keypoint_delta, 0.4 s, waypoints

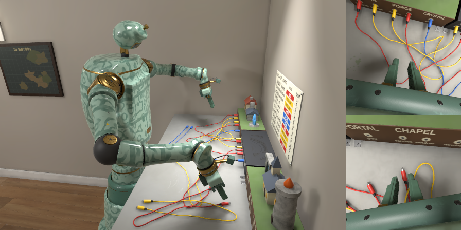R 156 584 687, 42 90 5, 12 0 -99, 21. L 225 473 1367, 33 94 -7, -21 0 -98, 21. Base. Camera 641, -2 36 93, 100 5 0

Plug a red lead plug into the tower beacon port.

R503537502501499496499499505 L500500500
